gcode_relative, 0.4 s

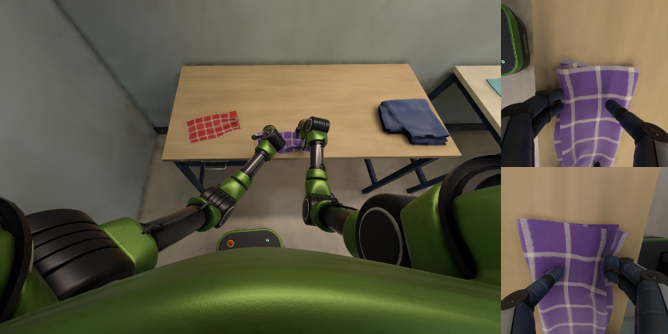R 604 -310 839, 0 0 -100, -100 -7 0, 60, tips 0 -39 145, 12 38 147, -12 38 147. L 600 -134 846, 20 -1 -98, 98 -3 20, 60, tips 0 39 145, 12 -38 146, -12 -38 147. Base. Camera 95 -6 1661, 42 -3 -91, -8 -100 0

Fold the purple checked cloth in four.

T1 G91 G1 X-0.1 Y0.2 Z-2.9 A0.0 B0.0 C0.0 S59.9
T2 G91 G1 X0.0 Y0.0 Z0.0 A0.0 B0.0 C0.0 S59.9
